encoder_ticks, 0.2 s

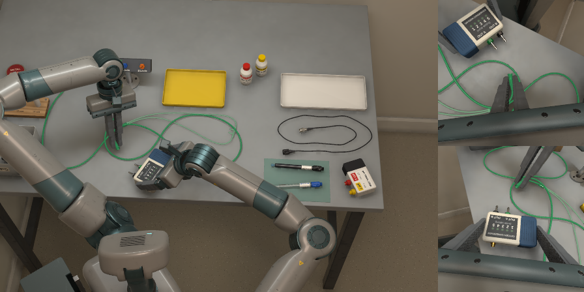R joints 96 -15 -70 103 -83 66 5, 269 347 27, -28 59 -76, 90 43 0, 116. L joints 34 133 -30 124 142 -91 92, 220 481 36, -21 -27 -94, -98 11 19, 9. Torso joints 354. Camera -59 -518 1634, 28 44 -85, 83 -55 -1
3141,1882,1253,3223,1099,2795,2105,116,2436,3558,1711,3456,3667,1007,3091,9,354

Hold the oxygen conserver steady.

3141,1883,1253,3224,1097,2794,2106,106,2462,3565,1692,3480,3690,1035,3217,0,353
